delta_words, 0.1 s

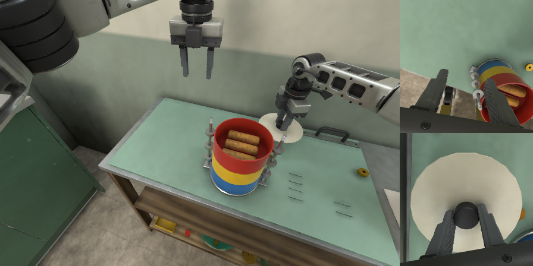R 288 420 451, 0 100 0, 9 0 -100, 31. L -7 219 433, 0 100 0, 98 0 -17, 50. Base. Head 0 46. Camera 518, 0 72 69, 100 0 0

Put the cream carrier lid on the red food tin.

R left 18 up 47 near 15 tipnear 1 ccw 5 tipleft 1 close 10 L right 0
